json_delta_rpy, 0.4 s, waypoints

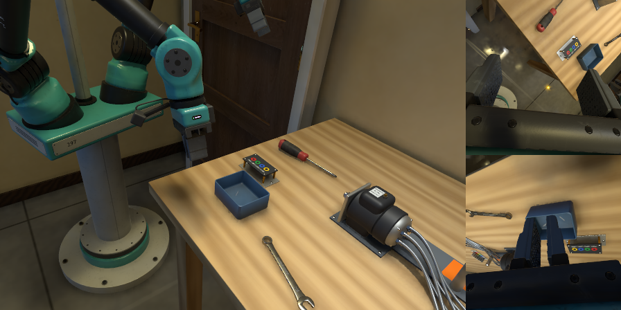R 706 -150 150, 27 -3 -96, -86 44 -25, 12. L 572 260 324, 59 -4 -80, 39 -86 33, 94. Camera 1091 -557 521, -48 68 -56, 78 62 7

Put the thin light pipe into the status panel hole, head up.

{"right": {"position": {"x": 21.9, "y": 35.3, "z": -19.7}, "rotation": {"roll": 7.4, "pitch": 4.9, "yaw": -32.9}}, "left": {"position": {"x": 0.1, "y": 0.1, "z": -0.1}}}
